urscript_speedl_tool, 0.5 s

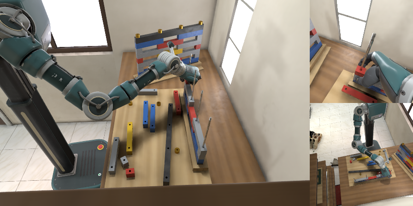R 150 592 773, 0 90 43, 100 -3 6, 33, tips 15 23 124, 24 71 125, 6 71 126, -10 40 63, -21 39 58. Base. Camera 743, -1 70 72, 100 2 0

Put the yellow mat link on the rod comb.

speedl(in_tool([-0.008, 0.000, -0.053, 0.01, -0.11, 0.01]), a=5)
rq_move(169)
set_thumb([0.000, 0.000, 0.000])
set_index([0.000, 0.000, 0.000])
set_middle([0.000, 0.000, 0.000])
set_ring([0.000, 0.000, 0.004])
set_little([0.000, 0.000, 0.000])
set_base([0.000, 0.000, 0.000])
